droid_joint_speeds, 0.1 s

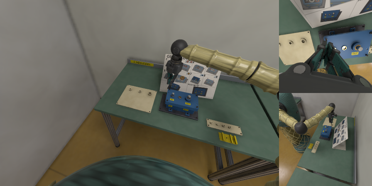R joints 92 33 91 98 92 92 95, 758 -49 176, 1 -1 -100, -49 -87 0, 4. Torso joints 681. Base. Camera 129 18 673, 68 16 -72, 24 -97 0

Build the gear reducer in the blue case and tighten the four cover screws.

[0.12, -0.05, -0.10, -0.09, 0.11, -0.07, 1.90, 1.00, -0.035, 0.000, 0.000, 0.00]
